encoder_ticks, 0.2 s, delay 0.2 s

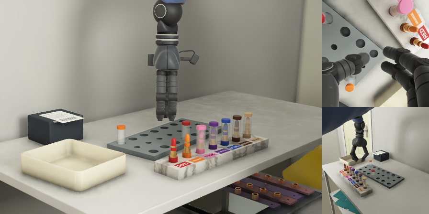R joints 115 16 -114 102 -64 23 56, 723 55 124, -5 8 -100, -50 86 9, 22, tips 0 -22 175, 15 23 177, -15 22 178. Torso joints 570. Camera 67 1276 472, 47 -85 -24, -87 -49 2
3355,2227,749,3209,1319,2306,2690,22,0,-22,175,15,23,177,-15,22,178,570

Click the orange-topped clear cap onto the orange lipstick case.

3338,2171,697,3048,1328,2343,2586,20,0,-24,176,15,22,178,-15,22,178,570
